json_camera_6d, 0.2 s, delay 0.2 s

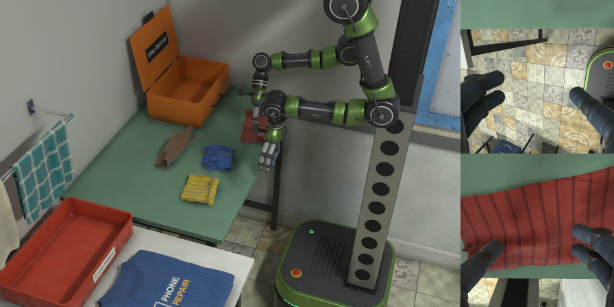R 112 -140 2423, -1 79 62, 23 -60 77, 73, tips 0 -46 145, 12 44 146, -12 44 147. L 135 40 2070, -19 95 24, 39 -15 91, 69, tips 0 43 146, 12 -42 146, -12 -42 147. Base. Camera 1401, 1 -80 -60
{"right": {"position": [0.112, -0.140, 2.423], "rotation": [-0.974, -0.144, 0.175, 0.227, -0.600, 0.767], "gripper": 0.073, "thumb": [0.000, -0.046, 0.145], "index": [0.012, 0.044, 0.146], "middle": [-0.012, 0.044, 0.147]}, "left": {"position": [0.135, 0.040, 2.070], "rotation": [-0.902, -0.263, 0.341, 0.388, -0.150, 0.909], "gripper": 0.069, "thumb": [0.000, 0.043, 0.146], "index": [0.012, -0.042, 0.146], "middle": [-0.012, -0.042, 0.147]}, "base": [0.000, 0.000, 0.000]}

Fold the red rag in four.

{"right": {"position": [0.113, -0.140, 2.433], "rotation": [-0.974, -0.144, 0.175, 0.226, -0.600, 0.767], "gripper": 0.073, "thumb": [0.000, -0.045, 0.145], "index": [0.012, 0.044, 0.146], "middle": [-0.012, 0.044, 0.147]}, "left": {"position": [0.135, 0.040, 2.070], "rotation": [-0.902, -0.264, 0.342, 0.389, -0.148, 0.909], "gripper": 0.069, "thumb": [0.000, 0.043, 0.145], "index": [0.012, -0.042, 0.146], "middle": [-0.012, -0.042, 0.147]}, "base": [0.000, 0.000, 0.000]}
